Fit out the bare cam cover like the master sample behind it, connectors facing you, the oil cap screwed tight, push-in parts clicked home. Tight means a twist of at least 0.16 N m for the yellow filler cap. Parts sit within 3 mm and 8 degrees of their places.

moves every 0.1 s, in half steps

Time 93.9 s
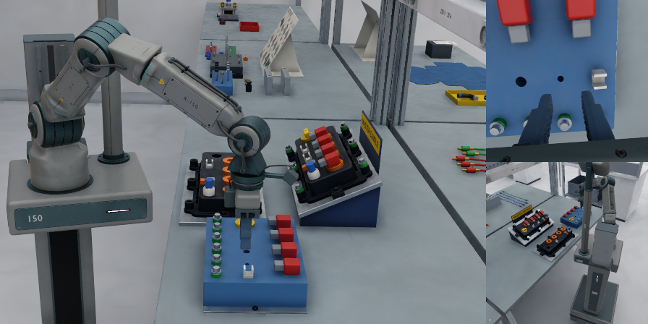C521 R508672565500600500504500400030e432578597

R514514431
R507516458
R504510482
hold
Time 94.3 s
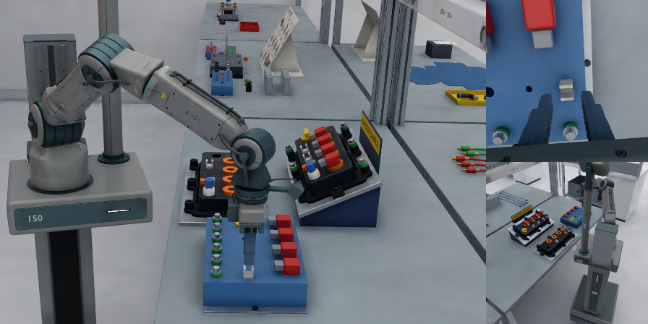C521 R509675557501600500504500400030e434585592

hold
hold
hold
hold
R498510500
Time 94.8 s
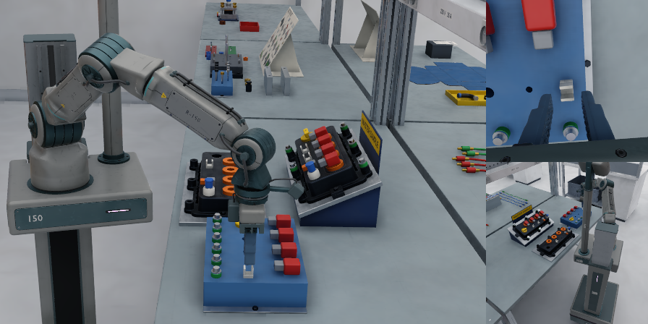C521 R510675557501600500504500400030e435585593

R498522502500502502500
R498534502
R500538500
R498532500
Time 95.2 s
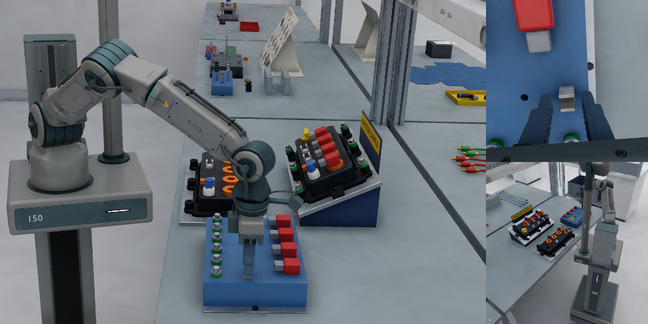C521 R509682557500600500503500400030e436588592

R498522500
R500510500
hold
R500500500
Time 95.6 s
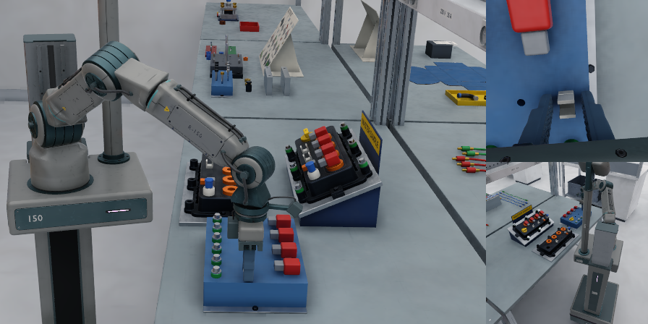C521 R509684557500600500503500400030e437589591

R500500502500500500476
hold
hold
hold
R500496500
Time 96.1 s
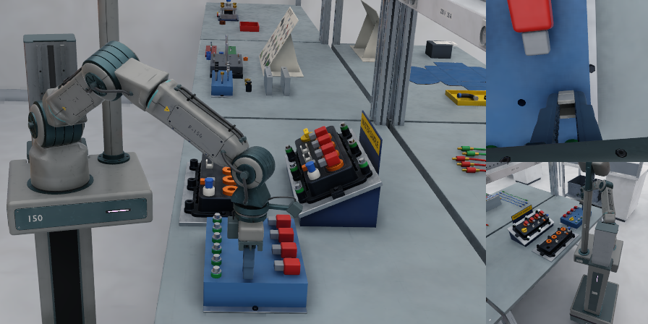C521 R509684557500600500503500400015e437589591

R500480500
R498460502
R496436516
R492422533
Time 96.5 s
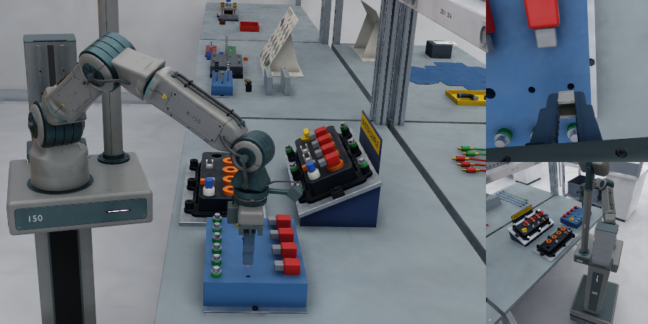C521 R509674559500600500503500400015e435585593

R487430563
R482452589
R478478604e471442543
R477492610e475450543
